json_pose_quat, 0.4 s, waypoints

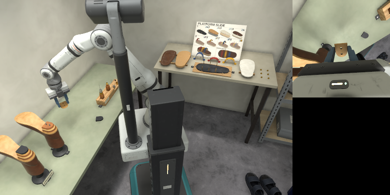R 210 520 234, 0 1 -100, 46 -89 0, 40. Base. Camera -762 142 1037, 75 -8 -66, -15 -99 -5
{"arm": {"position": [0.210, 0.520, 0.234], "rotation": [0.003, -0.972, -0.236, -0.002], "gripper": 0.040}, "base": [0.000, 0.000, 0.000]}

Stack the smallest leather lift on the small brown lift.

{"arm": {"position": [0.114, 0.557, 0.263], "rotation": [0.001, -0.911, -0.412, 0.001], "gripper": 0.028}}
